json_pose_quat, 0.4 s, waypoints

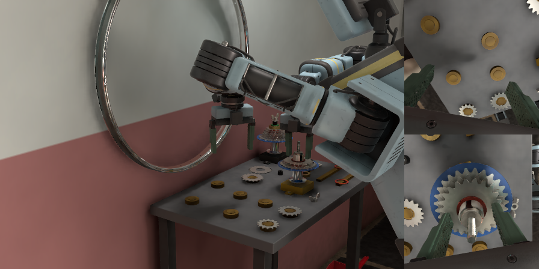R 410 -114 120, 0 1 -100, -100 -1 0, 55. L 511 99 174, 1 0 -100, -59 -81 0, 100. Base. Camera -356 1330 620, 60 -76 -26, -79 -62 -1
{"right": {"position": [0.410, -0.114, 0.120], "rotation": [0.004, -0.712, 0.702, 0.006], "gripper": 0.055}, "left": {"position": [0.511, 0.099, 0.174], "rotation": [0.001, 0.951, -0.309, 0.005], "gripper": 0.100}, "base": [0.000, 0.000, 0.000]}

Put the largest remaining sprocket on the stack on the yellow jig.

{"right": {"position": [0.426, -0.121, 0.200], "rotation": [0.006, -0.673, 0.740, 0.007]}}
